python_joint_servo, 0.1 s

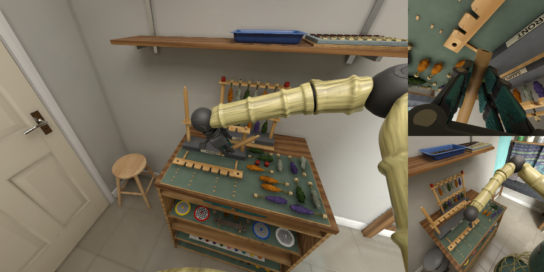R joints 113 15 68 109 84 94 -19, 691 30 165, 37 -42 -83, 90 38 20, 20. Torso joints 644. Camera 135 19 647, 78 17 -60, 21 -98 0
arm.servo_j([1.973, 0.261, 1.191, 1.906, 1.469, 1.647, -0.336])
arm.gripper.move(0.020)
torso.move(0.644)

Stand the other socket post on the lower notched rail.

arm.servo_j([2.019, 0.238, 1.151, 1.904, 1.388, 1.694, -0.416])
arm.gripper.move(0.010)
